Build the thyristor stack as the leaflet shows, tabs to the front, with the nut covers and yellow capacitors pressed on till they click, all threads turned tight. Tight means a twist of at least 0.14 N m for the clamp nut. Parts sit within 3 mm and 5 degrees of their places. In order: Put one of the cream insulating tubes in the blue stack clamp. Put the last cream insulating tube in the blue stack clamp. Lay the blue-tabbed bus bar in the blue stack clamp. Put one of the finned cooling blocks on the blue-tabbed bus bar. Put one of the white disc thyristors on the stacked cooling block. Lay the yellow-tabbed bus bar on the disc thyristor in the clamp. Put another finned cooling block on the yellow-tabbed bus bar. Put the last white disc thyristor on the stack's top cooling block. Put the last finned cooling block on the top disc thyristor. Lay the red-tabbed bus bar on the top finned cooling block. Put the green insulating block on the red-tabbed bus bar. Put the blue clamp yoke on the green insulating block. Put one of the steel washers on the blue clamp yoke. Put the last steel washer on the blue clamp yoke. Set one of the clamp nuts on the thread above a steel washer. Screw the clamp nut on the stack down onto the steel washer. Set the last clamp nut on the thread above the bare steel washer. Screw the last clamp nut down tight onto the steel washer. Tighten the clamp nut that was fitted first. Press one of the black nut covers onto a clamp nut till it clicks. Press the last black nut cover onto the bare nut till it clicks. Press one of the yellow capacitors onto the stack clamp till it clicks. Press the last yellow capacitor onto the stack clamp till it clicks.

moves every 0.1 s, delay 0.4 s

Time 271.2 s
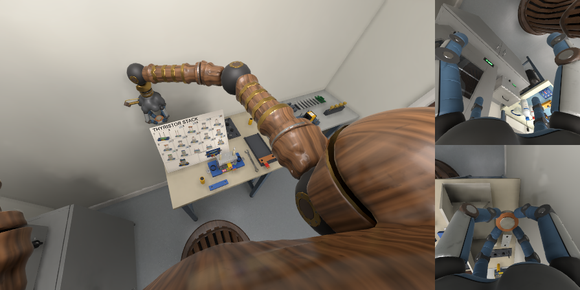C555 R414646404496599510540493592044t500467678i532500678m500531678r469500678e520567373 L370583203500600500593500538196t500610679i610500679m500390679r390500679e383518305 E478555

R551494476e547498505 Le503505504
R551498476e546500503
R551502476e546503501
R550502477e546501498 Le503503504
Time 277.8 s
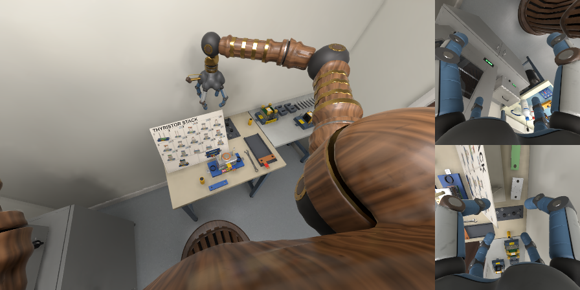C555 R489630424496600508548495587101t500439679i561500679m500561679r440500679e584558373 L370583204500600500593500538196t500610679i610500679m500390679r390500679e382519305 E478555

R501555500e494532499
R501555499e494532498
R500555499e491531498
R500555500e490531497
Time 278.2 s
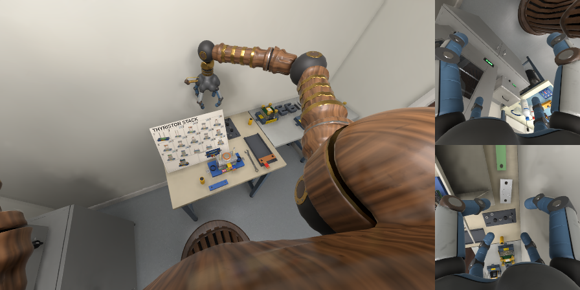C555 R485648433496600508550495586102t500439679i561500679m500561679r440500679e577569374 L370583203500600500593500538196t500610679i610500679m500390679r390500679e382519304 E478555

R500554500e489532496
R501552500e489530495
R501544499e488525496
R500533499e490519496
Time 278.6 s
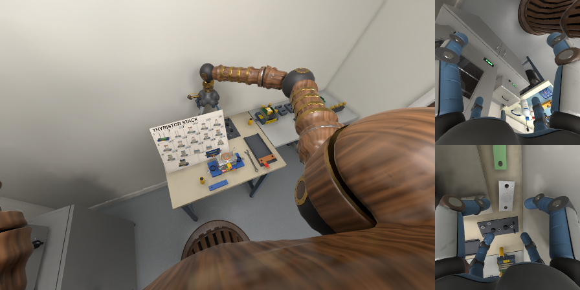C555 R484672434496600509550494586102t500439679i561500679m500561679r440500679e574582374 L370583203500600500593500538196t500610679i610500679m500390679r390500679e382519305 E478555

R500517499e493511498
hold
R501499499
hold
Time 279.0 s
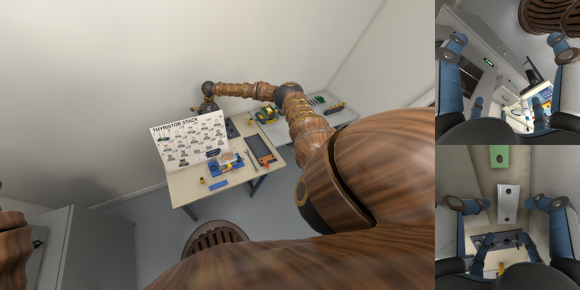C555 R484693434496600509550494586102t500439679i561500679m500561679r440500679e570593372 L370583203500600500593500538196t500610679i610500679m500390679r390500679e382519305 E478555

R500501499
R500512501501500500500
R499523503
R499522502
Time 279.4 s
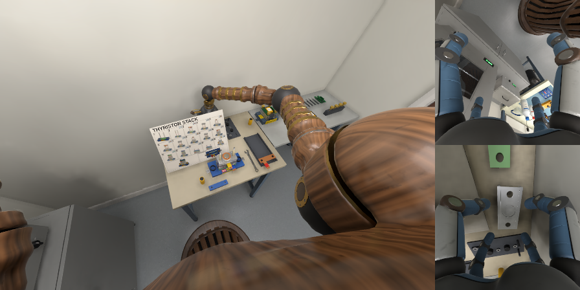C555 R484695435496600509550494586102t500439679i561500679m500561679r440500679e570593372 L370582203500600500593500538196t500610679i610500679m500390679r390500679e382519305 E478555

R500514500
R501506499
hold
hold
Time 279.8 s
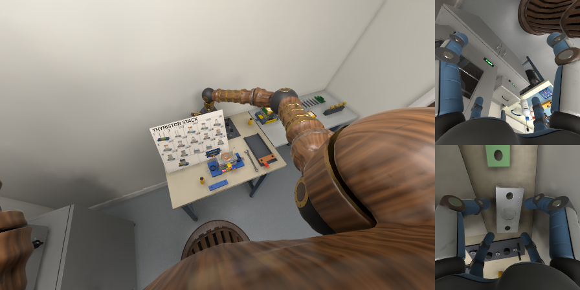C555 R484702436496599510550493586102t500439679i561500679m500561679r440500679e567598371 L370582204500600500593500538196t500610679i610500679m500390679r390500679e382519305 E478555

hold
Rt500502500i497500500m500497500r503500500
Rt500508500i491500500m500491500r508500500
Rt500512500i488500500m500488500r512500500
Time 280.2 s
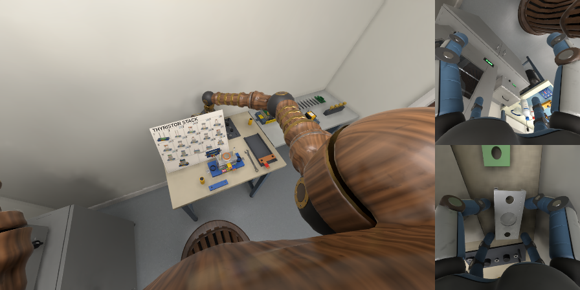C555 R484705436496599510550493586102t500439679i561500679m500561679r440500679e566599370 L370582203500600500593500538196t500610679i610500679m500390679r390500679e382519305 E478555

Rt500512500i488500500m500488500r512500500
Rt500512500i502500500m500488500r499500500
Rt500502499i494499498m500495498r505501498
Rt500509496i482499494m499484494r517501494
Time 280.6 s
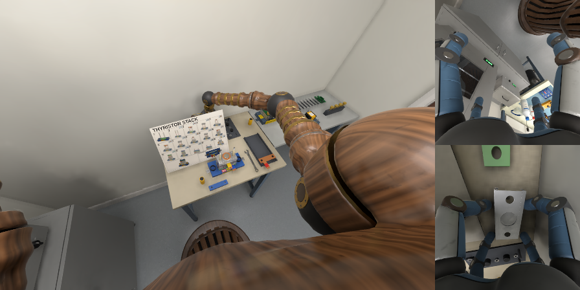C555 R484705436496599510550493586087t500447679i555500679m500553679r446500679e566599370 L370582203500600500593500538196t500610679i610500679m500390679r390500679e382519305 E478555

Rt500516493i469498489m498474489r529501490
R500496499t500520492i469498488m498472488r530502489
R500483498i473494490m496473490r525505491e500490503
R501467498i476491492m494476491r523508492e506481505
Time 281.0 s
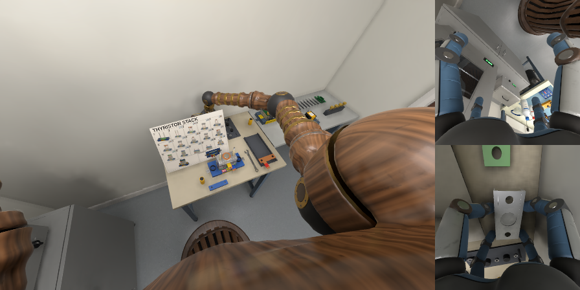C555 R484705436496599510550493586077t500452679i551502679m501548679r450499678e566599370 L370582203500600500593500538196t500610679i610500679m500390679r390500679e382519305 E478555

R502453498i476489491m493476491r523509491e509476506
R501446496r523510491e510474505
R501443497i476488491m492476491e508472505
R501444497i476487491r523511492e507472504
